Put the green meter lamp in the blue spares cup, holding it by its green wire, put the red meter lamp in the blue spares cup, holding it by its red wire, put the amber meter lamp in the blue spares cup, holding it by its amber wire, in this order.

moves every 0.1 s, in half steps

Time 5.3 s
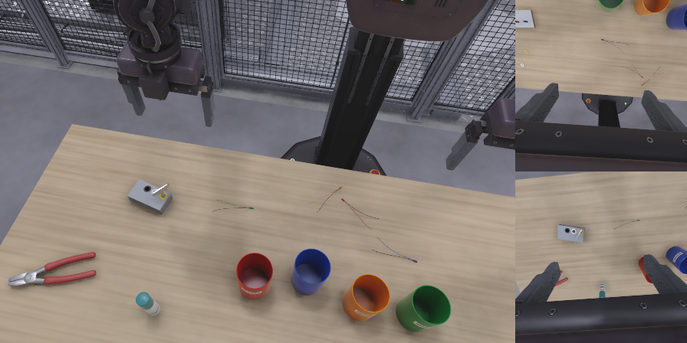C558 R467619352500600500598500482110e475538428 L592619327500600500402500519110e655544366

R503498503 L503500503
hold
R499496504
R492494509498500501500 L502498501
R485494513499502502500
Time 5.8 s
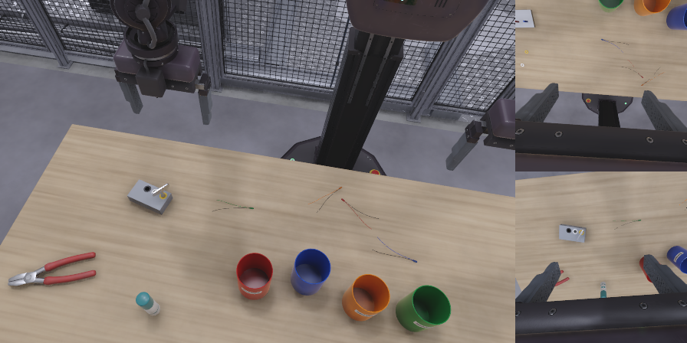C558 R465618353500600500598500481110e475539429 L592619327500600500402500519110e655544366

R478492517497502503500
R473490521
R470490526496502501500e499496517
R465490529497504503500e499496523
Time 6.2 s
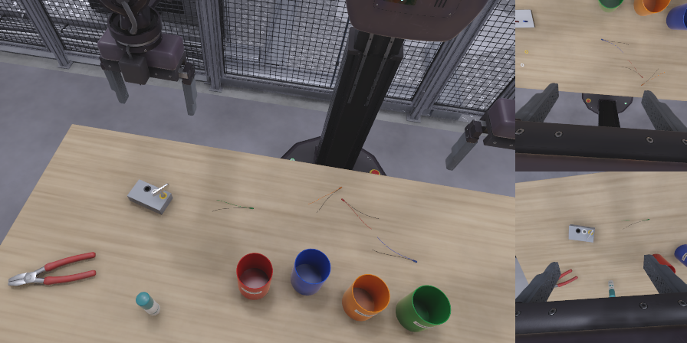C558 R459617358499600497598501480110e474538433 L592619327500600500402500519110e655544366

R460490535497504503500e494500527
R458492540494504502500e491502532
R457496544494502502500e490506536
R458500548496502501500e490510536
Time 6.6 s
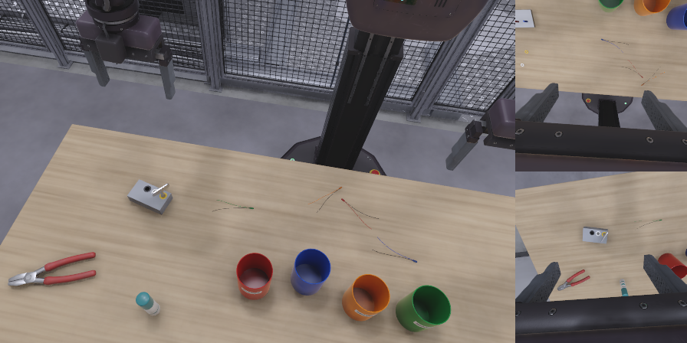C558 R449616366497600493597501478110e471539443 L592619327500600500402500519110e655544366

R459504550496502499500e489512539
R461508551496502499500e487516541
R466516552496500499500e487520541
R472524552495498497500e488526543
